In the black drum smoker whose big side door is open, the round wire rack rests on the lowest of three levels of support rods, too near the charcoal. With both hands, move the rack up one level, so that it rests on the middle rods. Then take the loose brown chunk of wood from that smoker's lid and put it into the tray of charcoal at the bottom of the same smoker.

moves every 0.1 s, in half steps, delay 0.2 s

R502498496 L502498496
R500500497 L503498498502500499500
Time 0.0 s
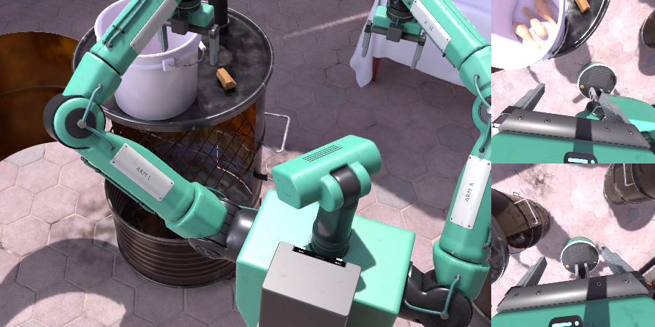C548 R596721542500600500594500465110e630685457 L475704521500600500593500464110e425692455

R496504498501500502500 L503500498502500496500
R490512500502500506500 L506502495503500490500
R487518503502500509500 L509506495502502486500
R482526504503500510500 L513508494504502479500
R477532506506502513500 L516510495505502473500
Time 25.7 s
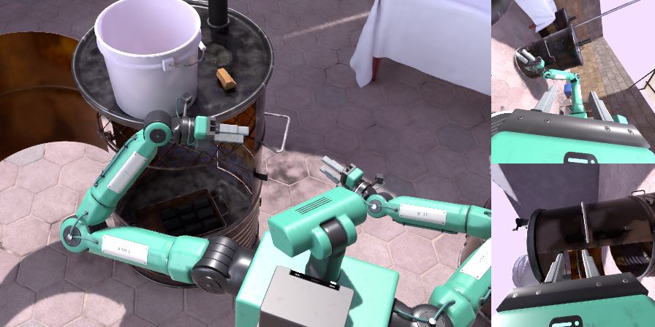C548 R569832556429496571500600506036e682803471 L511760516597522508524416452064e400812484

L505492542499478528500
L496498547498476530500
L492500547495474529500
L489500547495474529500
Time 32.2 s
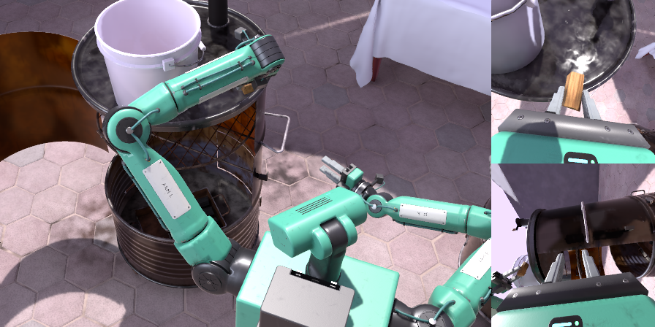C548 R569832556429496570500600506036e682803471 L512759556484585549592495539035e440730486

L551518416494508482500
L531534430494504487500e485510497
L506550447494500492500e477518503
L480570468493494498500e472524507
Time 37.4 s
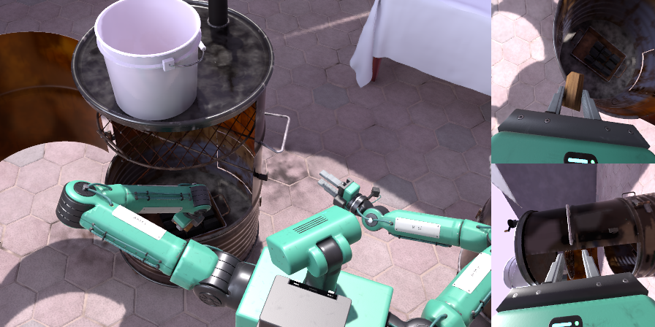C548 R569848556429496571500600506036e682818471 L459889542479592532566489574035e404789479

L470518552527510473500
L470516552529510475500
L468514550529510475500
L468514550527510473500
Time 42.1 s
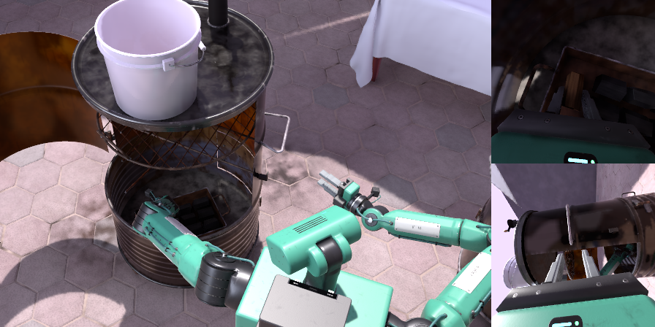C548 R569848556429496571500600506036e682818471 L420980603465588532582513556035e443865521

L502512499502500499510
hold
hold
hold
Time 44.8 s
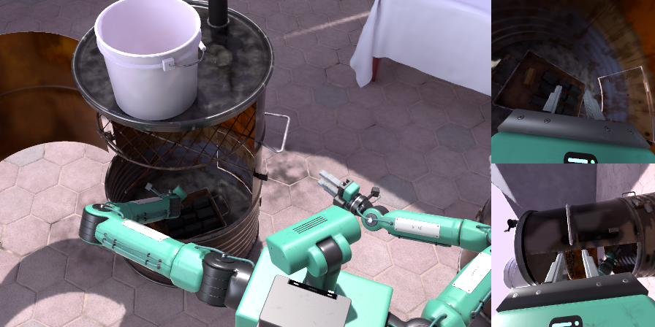C548 R569848556429496570500600506036e682818471 L444923597498565576571447547045e405831493

L484424421501514466500
L480428414499514470500e467434406
L483436411496512475500e472452397
L491448405494508482500
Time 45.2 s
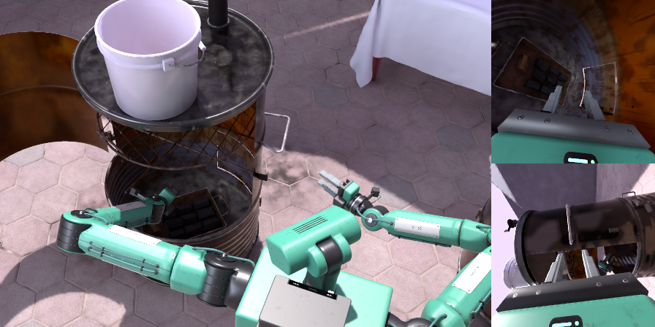C548 R569848556429496570500600506036e682818471 L442908581520561577561431539045e397816475

L499460399491504492500
L505472394488500501500
L511482392485498510500e504434446
L514488392483494514500e509434460
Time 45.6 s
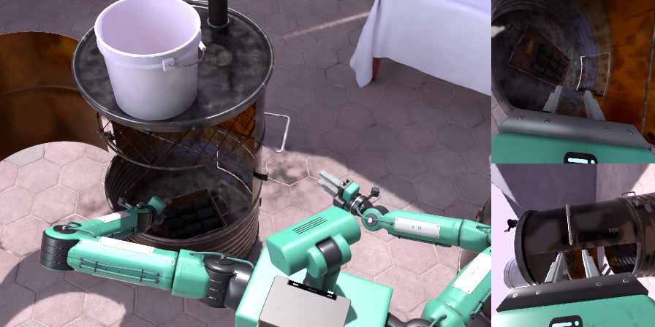C548 R569848556429496570500600506036e682818471 L441899560526564572558430542045e394805456

L515490394483494514500e514434469
L514492408487496513500
L510494426489496511500
L508496448491496507500
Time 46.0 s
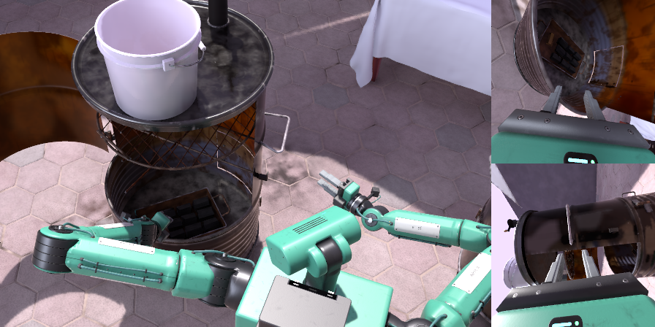C548 R569848556429496570500600506036e682818471 L444897539517574565562441551045e397793448

L504496466494498505500
L500496484
L501498494
hold
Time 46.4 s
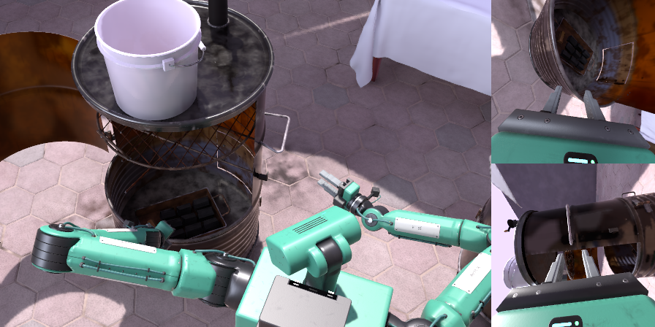C548 R569848556429496571500600506036e682818471 L445897531513578562563446555045e398788446

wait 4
L500500497
hold
L502498499
hold
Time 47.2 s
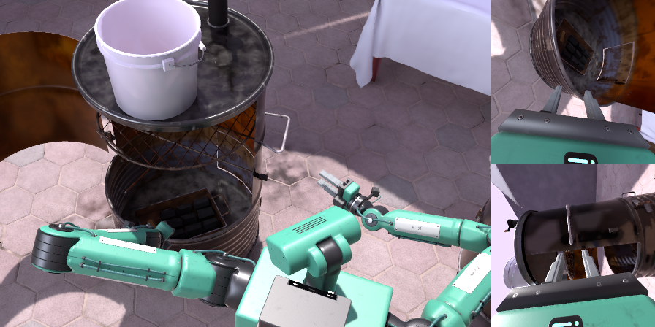C548 R569848556429496571500600506036e682818471 L445897531513578562563446555045e398789446

hold
hold
hold
hold
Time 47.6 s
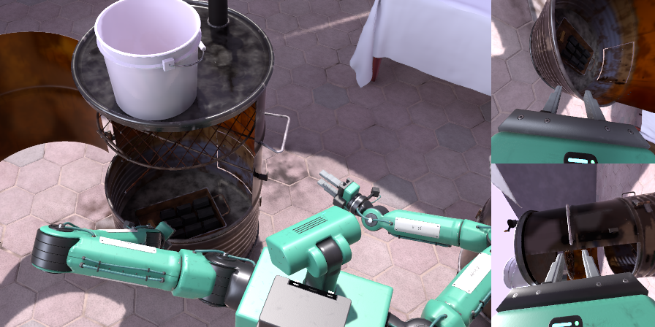C548 R569848556429496571500600506036e682818471 L446897531513578562563446555045e398788446

hold
hold
hold
hold
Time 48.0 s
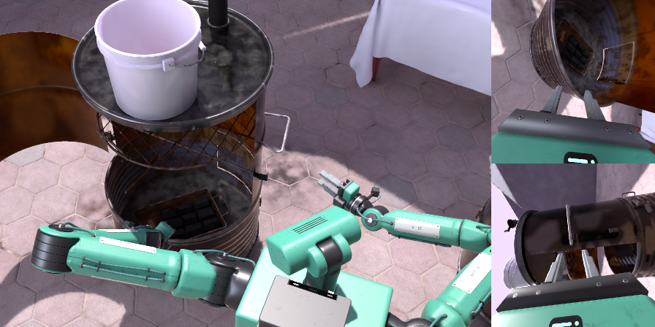C548 R569848556429496571500600506036e682818471 L446897531513578562563446555045e398788446

done
